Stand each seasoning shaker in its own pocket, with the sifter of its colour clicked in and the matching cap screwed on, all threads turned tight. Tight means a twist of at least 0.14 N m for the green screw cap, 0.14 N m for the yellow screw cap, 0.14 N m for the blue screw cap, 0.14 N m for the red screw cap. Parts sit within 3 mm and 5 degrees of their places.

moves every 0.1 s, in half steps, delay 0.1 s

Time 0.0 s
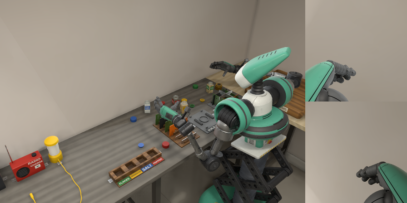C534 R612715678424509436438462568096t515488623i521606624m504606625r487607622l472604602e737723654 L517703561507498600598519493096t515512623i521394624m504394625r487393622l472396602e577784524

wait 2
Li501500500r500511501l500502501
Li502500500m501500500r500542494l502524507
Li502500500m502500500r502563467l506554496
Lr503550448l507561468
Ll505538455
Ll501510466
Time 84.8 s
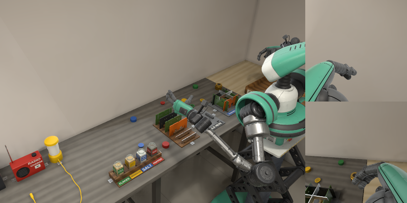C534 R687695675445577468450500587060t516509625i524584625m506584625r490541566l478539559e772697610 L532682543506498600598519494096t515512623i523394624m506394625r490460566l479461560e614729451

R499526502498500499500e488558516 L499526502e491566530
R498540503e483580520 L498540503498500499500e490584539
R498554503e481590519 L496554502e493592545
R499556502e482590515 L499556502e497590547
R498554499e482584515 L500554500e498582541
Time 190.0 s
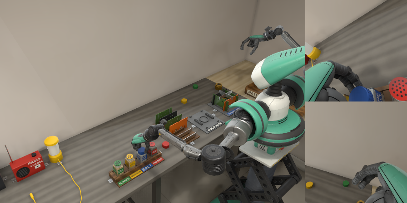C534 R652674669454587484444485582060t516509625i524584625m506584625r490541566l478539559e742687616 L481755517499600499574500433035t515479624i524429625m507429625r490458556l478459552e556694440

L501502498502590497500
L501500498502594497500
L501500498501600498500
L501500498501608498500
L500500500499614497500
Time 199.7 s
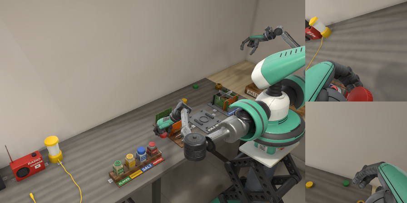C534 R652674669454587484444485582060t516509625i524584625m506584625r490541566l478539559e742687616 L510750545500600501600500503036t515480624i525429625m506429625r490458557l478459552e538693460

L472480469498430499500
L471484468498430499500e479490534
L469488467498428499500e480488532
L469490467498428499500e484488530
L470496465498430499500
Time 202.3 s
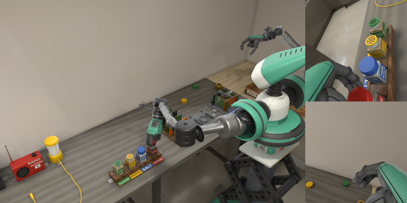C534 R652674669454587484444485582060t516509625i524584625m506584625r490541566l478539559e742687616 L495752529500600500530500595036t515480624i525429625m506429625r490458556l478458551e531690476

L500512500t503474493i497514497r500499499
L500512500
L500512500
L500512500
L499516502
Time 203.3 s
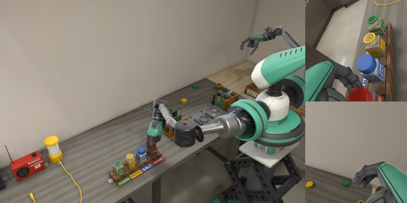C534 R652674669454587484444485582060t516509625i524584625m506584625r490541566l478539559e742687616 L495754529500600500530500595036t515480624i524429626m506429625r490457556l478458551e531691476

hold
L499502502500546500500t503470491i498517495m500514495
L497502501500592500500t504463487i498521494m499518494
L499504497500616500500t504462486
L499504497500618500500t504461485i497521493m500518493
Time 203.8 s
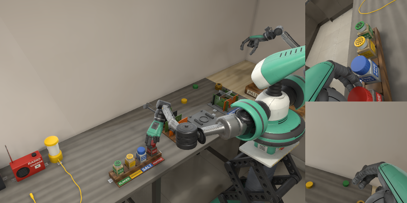C534 R652674669454587484444485582060t516509625i524584625m506584625r490541566l478539559e742687616 L495754530500600500557500582036t515480624i524429626m506429625r490457556l478458551e533691470

L499504497500620500500
L498504499500620500500e574522407
L499504497500620500500
L499504497500618500500
L499504497500610500500
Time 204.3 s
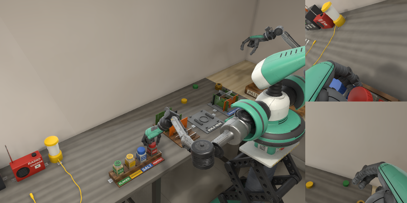C534 R652674669454587484444485582060t516509625i524584625m506584625r490541566l478539559e742688616 L495754530501600500598499481035t516480624i524429625m506430625r490457556l478458551e551696444

L501504498500602500500
L502504497502596501500e518502485
L500504496503592499500
L499504497501592498500
L501504498501594498500
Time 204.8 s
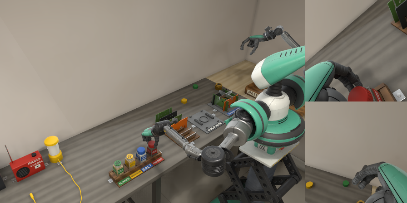C534 R652674669454587484444485582060t516509625i524584625m506584625r490541566l478539559e742687616 L495754529500600499556499417035t516479624i524429625m506429625r490457556l478458551e556696441

L501504498503598499500e462504535
L500502500503604499500
L500502500500612500500
L500502500500618500500
L500502500500620500500
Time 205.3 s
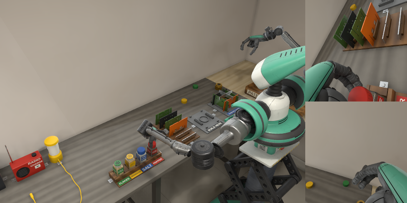C534 R652674669454587484444485582060t516509625i524584625m506584625r490541566l478539559e742687616 L495755529500600500472500404035t516479624i524429625m506429625r490457556l478458551e545695451

L500502500500620500500
L500502500500618500500t502462486e446480603
L500502500498618499500
L500502500498620499500
L499502502498620499500
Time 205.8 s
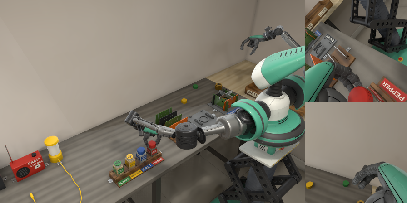C534 R652674669454587484444485582060t516509625i524584625m506584625r490541566l478539559e742687616 L495755529499600500401499486035t516479624i524429625m506429625r490457556l478458551e530690479

L499502502500618500500e487488555
L499502502500594500500
L499502502498550499500
hold
hold
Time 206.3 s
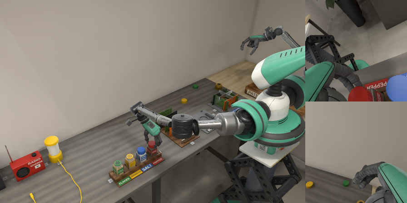C534 R652674669454587484444485582060t516509625i524584625m506584625r490541566l478539559e742687616 L495755529500600500418500557035t516479624i524429625m506429625r490457556l478458551e528688487

hold
L500500500
hold
hold
hold
L500500500
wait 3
Lt500472492i498515496m500513496
L499502502t500492498i499504499m500504499
Lt500501500i500499500m500499500
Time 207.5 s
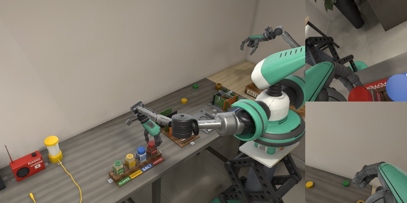C534 R652674669454587484444485582060t516509625i524584625m506584625r490541566l478539559e742687616 L495755529500600500418500557035t516479624i524429625m506429625r490457556l478458551e528688487

L500502500502498501500t500501500i500499500m500499500
L500502500t500501500i500499500m500499500
L500500500500494500500t500502500i500498500m500498500
L499500502500478500500t500506500i499494500m500494500r500501502l500500501
L500500500500454500500t499508500i499489500m500489500r500502504l501502503
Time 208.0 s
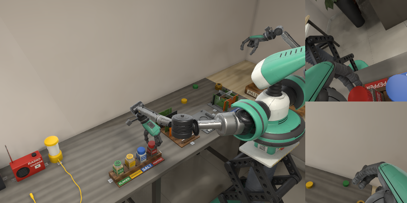C534 R652674669454587484444485582060t516509625i524584625m506584625r490541566l478539559e742687616 L495755529500600500416500554042t516483624i525425626m506426625r490457556l478458551e528689486

L499500497500422500500t499505500i499492500m500492500r500503505l500501503
L499498497500396500500i500497500m500497500r500501506l501502505
L499498497500382500500i500501500
L499496497500378500500r500500504l501501504
L500498496500376500500t500499500l500500502
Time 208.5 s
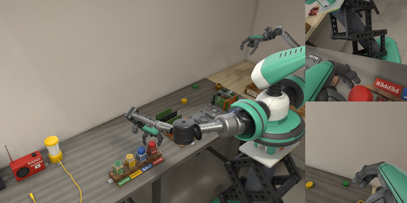C534 R652674669454587484444485582060t516509625i524584625m506584625r490541566l478539559e742687616 L495755529499600499403499476057t515489624i524417626m506418625r490459563l479461557e532692473

L502498497503376499500r500500502l500500502
L502500497503378499500
Re500500500 L501500498502378501500e570524405
L500498500502382501500
L502498501502386501500
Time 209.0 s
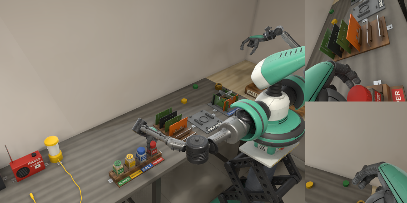C534 R652674669454587484444485582060t516509625i524584625m506584625r490541566l478539559e742687616 L495755528500600498466498406056t515488624i524418626m506418625r490459566l479461560e544695452

L501500498502394501500e557508450
L502500501501402503500
L501498503501408503500
L501498503502410501500e511496490
L499500502502410501500e498508499
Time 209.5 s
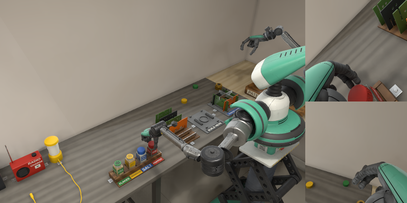C534 R652674669454587484444485582060t516509625i524584625m506584625r490541566l478539559e742688616 L495755529500600499554499416056t515488624i524418626m506418625r490459566l479461560e556696440

L499500502500404500500
L499500502500396500500
L498498503499390502500
L499498502499384502500
L501498503500378500500
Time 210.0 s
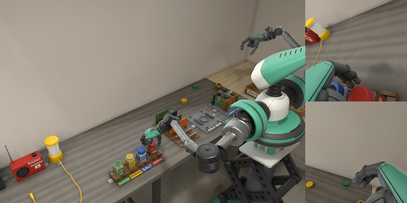C534 R652674669454587484444485582060t516509625i524584625m506584625r490541566l478539559e742688616 L495755529501600501599499487056t515488624i524418626m506418625r490459566l479461560e550696446

L501500503498376499500
L501500503497376498500e433480604
L502500501497378498500
L500496500498392499500e463478583
L503500499498434499500
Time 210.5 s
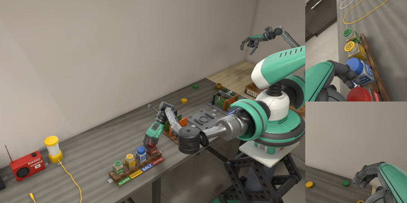C534 R652674669454587484444485582060t516509625i524584625m506584625r490541566l478539559e742687616 L495755530500600501550500587055t515488624i524418626m506418625r490459566l479461560e532691473

hold
hold
hold
hold
L501500498t500499500i500501500m500501500
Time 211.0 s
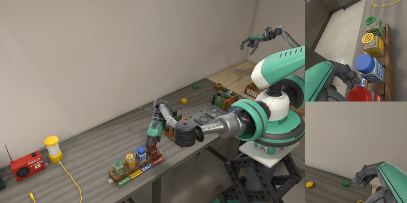C534 R652674669454587484444485582060t516509625i524584625m506584625r490541566l478539559e742687616 L495755529500600500533500594055t515488624i524418626m506418625r490459566l479461560e531690476

L501498498t500495500i500505500m500505500
hold
Lt500495500i500505500m500505500
Lt500496500i500506500m500505500
Lt500496500m500505500
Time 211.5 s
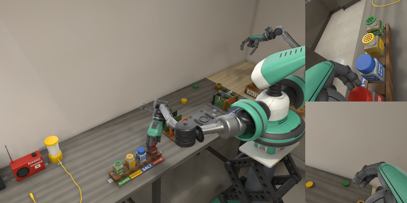C534 R652674669454587484444485582060t516509625i524584625m506584625r490541566l478539559e742687616 L495754529500600500533500594043t515482624i524425626m506425625r490459566l479461560e531690475

Lt500496500i500506500m500505500
L501498498501504498500t499500500i500501500m500499500
L500500500500520500500t501487497i499507498m500506498r500500499l500500499
L500500500500540500500t502472492i498514496m499513495r500500497l501500497
L501500498500572500500t503467490i498517496m499516495
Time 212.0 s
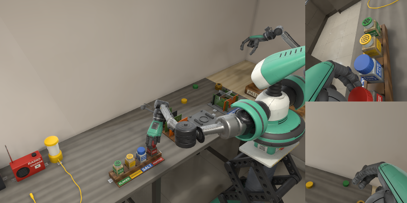C534 R652674669454587484444485582060t516509625i524584625m506584625r490541566l478539559e742687616 L495755529500600500542500591038t516480624i524428625m506427625r490459565l479461559e531691474

L501500498500598500500t502474493i499514497m500513496r500500497l501499497
L502500497500612500500t502473492i499515496r500500497l501500497
L502500497500614500500t502469490i498516496m500514495l500500498
L500500496500614500500t502465488i497518495m499516494r500500497l500500498
L499502497500614500500t503463487i497519495m499517494l500500498e579526415
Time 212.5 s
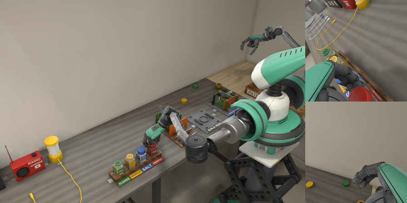C534 R652674669454587484444485582060t516509625i524584625m506584625r490541566l478539559e742687616 L495755529501600500597499525036t516479624i524428625m506428625r491460561l479461555e541694456

L500502496500616500500m500517494r500499497l500499498
L502502497501614498500t502464487l500499498
Re502500501 L500502496501604498500e538482469
L499502497503594499500r499499498l500499499
L499502497503590499500
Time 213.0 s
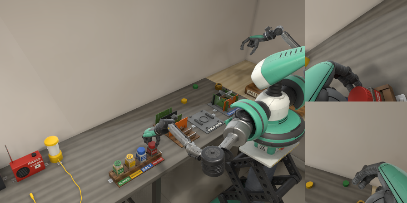C534 R652674669454587484444485582060t516509625i524584625m506584625r490541566l478539559e742687616 L496754529500600499575499434036t516478624i524428625m506428625r491459557l479460552e556697441

L499502497501588498500
L499500497501590498500
L498502499501598498500
L498500499501608498500
L500500500499614497500
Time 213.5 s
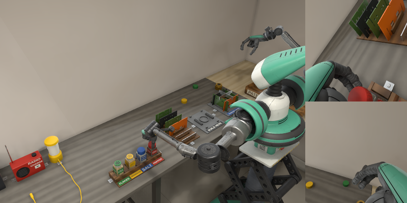C534 R652674669454587484444485582060t516509625i524584625m506584625r490541566l478539559e742687616 L495755529499600499493499400036t516478624i524428625m506428625r490458556l478459551e549695446

L500500500499614497500
L499500502499616497500
L499500502499616497500
L501500503498616499500
L502500501498612499500e460486591
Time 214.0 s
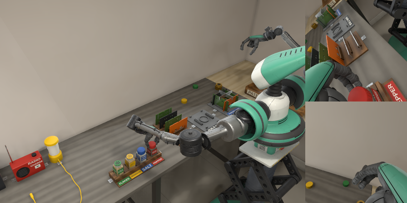C534 R652674669454587484444485582060t516509625i524584625m506584625r490541566l478539559e742688616 L495755528499600500411499454036t515478624i524428625m506428625r490458556l478459551e534693468

L502498501498578499500
L500498500498534499500
L500498500498508499500
L501498498
hold
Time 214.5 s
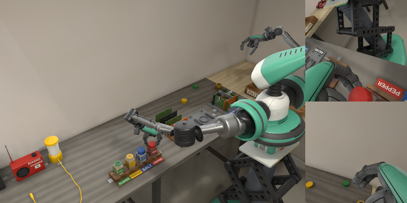C534 R652674669454587484444485582060t516509625i524584625m506584625r490541566l478539559e742687616 L495755529500600500401500487036t516479624i523428625m506428625r490458556l478459551e530691477

L501498498500510500500t500464486r500499499l500499500
L500498500500522500500
L500498500500528500500
L502498501500530500500
L502498501500530500500
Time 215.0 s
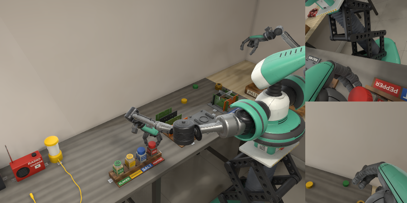C534 R652674669454587484444485582060t516509625i524584625m506584625r490541566l478539559e742687616 L495755529500600500400500504036t516478624i523428625m505428625r490457556l478458551e530691480

L502498501500530500500
L500498500500530500500
L500498500500530500500e498490515
L502498501500532500500t498465487i498520494
L501498498500532500500
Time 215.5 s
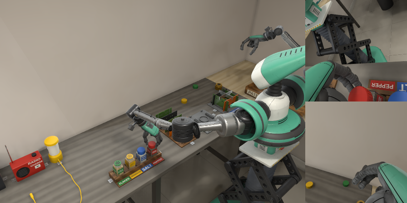C534 R652674669454587484444485582060t516509625i524584625m506584625r490541566l478539559e742687616 L495755529500600500404500529035t520478624i522427626m505429625r490457556l478458551e529690484

L501500498500526500500t493465487i499521494
L500500500500500500500
Lt489464487m501514495
hold
hold
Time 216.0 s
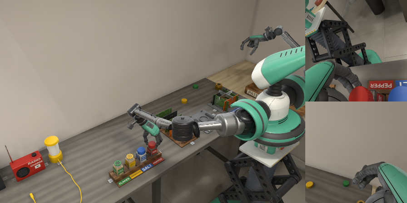C534 R652674669454587484444485582060t516509625i524584625m506584625r490541566l478539559e742687616 L495755529500600501406500533035t521478624i523428626m505429625r490457556l478458551e529690484

Lt489464486
Lt491465487i499519494
R494506501500502500500 Lt494483496i500509498m501507498
R485520505501506503500 L500498500500502500500t501500500i499500500m500501500
R472542511501510506500 Lt500501500i499499500m500499500
R459562517500516507500 L500500500t500501500i499498500m500499500
R447580521501522510500 Lt499501500i500498500m500498500
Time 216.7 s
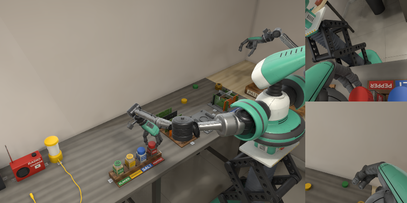C534 R648680671451586487449484584060t516509625i524584625m506584625r490541566l478539559e742690615 L495755529500600501406500533039t522481624i523426626m505428625r490457556l478458551e529690484

R439592523502526513500 Lt499503500i500497500m500497500
R436596524503526514500 L500494500t496509500i500492500m501490500r500501502l500500502
R433598525504528512500 L500484500t495511500i500491500m501489500r500502506l501502505
R436594524504528512500 L501472498506494499500t495507500i501494500m501493500r500501504l501503505
R441586523504524512500 L502464497513488498500r500501507l501502505
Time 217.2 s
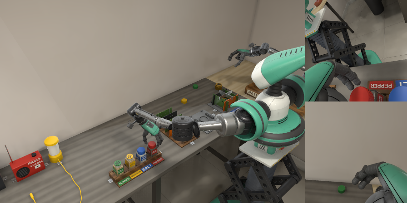C534 R631703678441581501471478593060t516509625i524584625m506584625r490541566l478539559e741689617 L495753529500600501406500534058t518490624i523417626m506417625r490459560l478459554e529690483

R453568518505518510500 L505462496524476496500l500500503
R468548511505514508500 L507466497533464492500r500501504l500500502
R482526506 L508472495540456489500r500500502l500500502
R493510503502504501500 L509478496543452487500t499499500
L512480496544448482500
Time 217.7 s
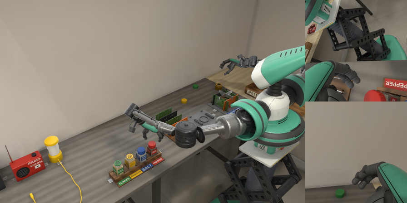C534 R622717682437577510483474595060t516509625i524584625m506584625r490541566l478539559e736682621 L496745530502597523401500510060t516491624i524416626m506416625r490460565l478461559e532690472

R500498500 L514482499541448479500
L516482501536446475500
L517482503531446470500
L518480504524446465500
L519482507515446460500e547514451
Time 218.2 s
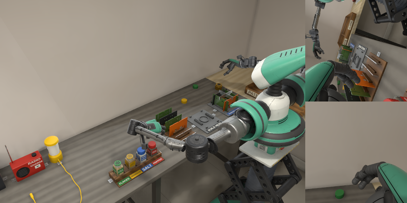C534 R622717682437577510484474595060t516509625i524584625m506584625r490541566l478539559e735682621 L500740531501584554409523467060t515491624i524416626m506416625r490460566l478461560e542694454

L521480508507446458500e545518457
L520480510502448454500
L520478510496448453500
L521482508491450450500
L518478509490450452500e542512467
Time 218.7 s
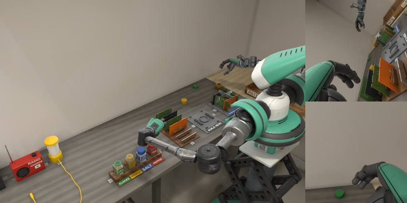C534 R622717682437577510484474595060t516509625i524584625m506584625r490541566l478539559e735682621 L506734534505581559454554429060t515491624i524416626m506416625r490460566l478461560e556696441

Re499504502 L517480510488452450500e544522471
L520480510489450453500e547526473
L520478510491448454500e551512470
L521482508494448461500e555492473
L519480507498450468500
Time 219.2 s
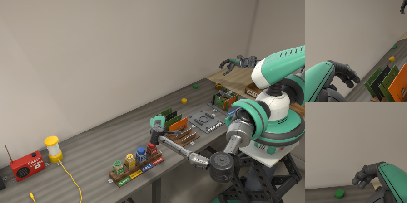C534 R622717682437577510484474595060t516509625i524584625m506584625r490541566l478539559e735682621 L510730536514583555507554416060t515491624i524416626m506416625r490460566l478461560e565700435

L517484506502458478500
L513488506502468485500
L507494504502482492500
L502498501502492497500
hold
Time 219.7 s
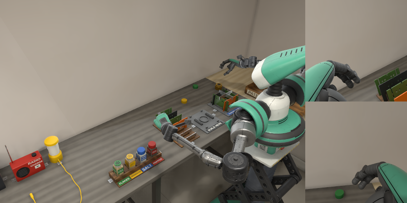C534 R622717682437577510484474595060t516509625i524584625m506584625r490541566l478539559e735683621 L514726538510580559544550425060t515491624i524416626m506416625r490460566l478461560e575695430

hold
hold
B503498500
B511494501
B522488501
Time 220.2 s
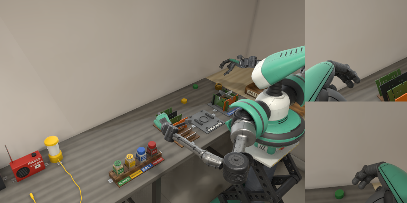C534 R622716683437577511484473595060t516509625i524584625m506584625r490541566l478539559e735683623 L514726538510579560545550426060t515491624i524416626m506416625r490460566l478461560e575695431

B531483502
B536479502
B537479502
B532482501
B524487501
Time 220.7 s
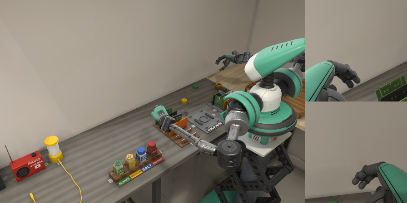C534 R618717702437577510483474595060t516509625i524584625m506584625r490541566l478539559e732683639 L511726557510580559545550426060t515491624i524416626m506416625r490460566l478461560e573695447

B513493501
hold
hold
hold
hold
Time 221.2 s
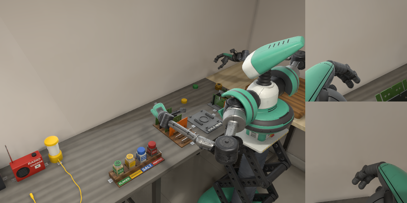C534 R617716706437577510483474595060t516509625i524584625m506584625r490541566l478539559e731682647 L510726561509580560545550426060t515491624i524416626m506416625r490460566l478461560e572695454

hold
hold
hold
hold
hold
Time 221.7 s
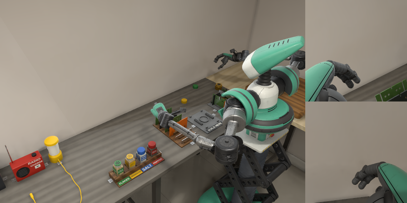C534 R617717707437577510483474595060t516509625i524584625m506584625r490541566l478539559e731683647 L510726561509580560545550426060t515491624i524416626m506416625r490460566l478461560e572695454

hold
hold
R504500505500502500500
R513498510500504500500
R525498520501508498500
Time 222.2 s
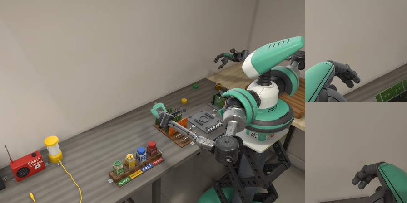C534 R617717707437577510484474595060t516509625i524584625m506584625r490541566l478539559e731683647 L510726561509580560545550426060t515491624i524416626m506416625r490460566l478461560e572695454

R538498530501514498500
R547498538501518498500
R558500543499522497500e516522486
R565504547498524499500e518526485
R568510546497526498500e517532484
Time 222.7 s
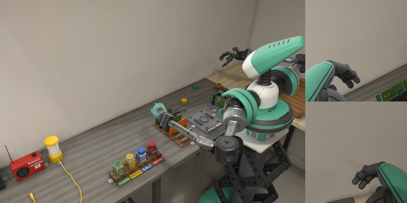C534 R631717718440578521500474597060t516509625i524584625m506584625r490541566l478539559e735689644 L510726561509580560545550426060t515491624i524416626m506416625r490460566l478461560e572694454

R570518543494528499500e514542485
R565522540491528499500
R554528534491526499500e501558494 Le498502499
R541534525488522500500e492570498
R523544516484520499500e477584507
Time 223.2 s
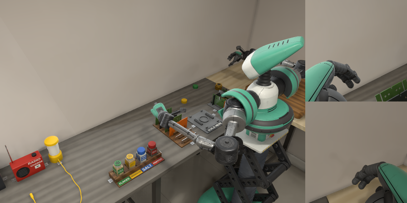C534 R646721727446579528519480596060t516509625i524584625m506584625r490541566l478539559e738696641 L510726561509580560545550426060t515491624i524416626m506416625r490460566l478461560e572695454

R501554510480516497500e464582516
R479544504483510497500e457564520
R461534495484506495500e451554522
R445526487484502495500e441548527
R433516480487498494500e437538529
